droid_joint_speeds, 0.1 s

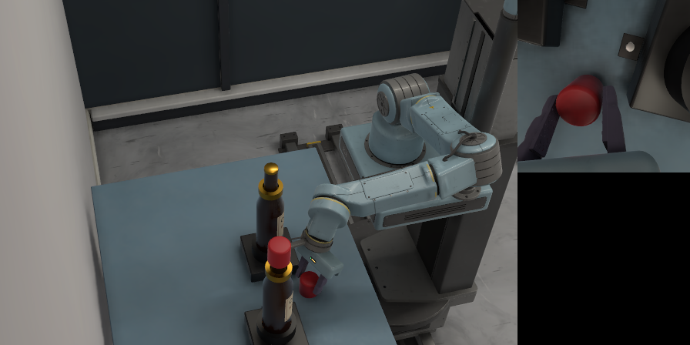R joints 85 -66 97 103 60 71 127, 448 417 37, 33 15 -93, 43 -90 0, 47. Torso joints 497. Base. Camera 799 1409 1506, -17 -66 -74, -97 24 0

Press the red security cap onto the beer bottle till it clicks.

[-0.01, 0.00, 0.00, 0.02, 0.00, 0.00, 0.00, 0.90, 0.000, 0.000, 0.000, 0.00]
